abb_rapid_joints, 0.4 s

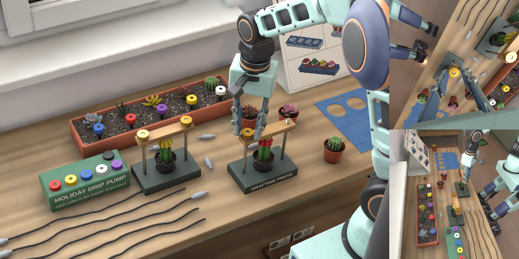R joints -32 11 -23 120 5 50 50, 411 70 177, 1 0 -100, 71 71 1, 35. Torso joints 291. Base. Camera -477 704 1183, 64 -36 -68, -47 -88 2
MoveAbsJ [-31.6,10.5,-23.2,120.0,5.4,50.0,50.4], vmax, fine, tool0;
g_MoveTo 35.4;
Set_torso [290.6];
Set_base [0.0,0.0,0.0];

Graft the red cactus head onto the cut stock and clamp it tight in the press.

MoveAbsJ [-24.8,10.0,-15.5,120.2,3.3,49.7,-3.2], vmax, fine, tool0;
Set_base [-0.1,0.0,0.0];
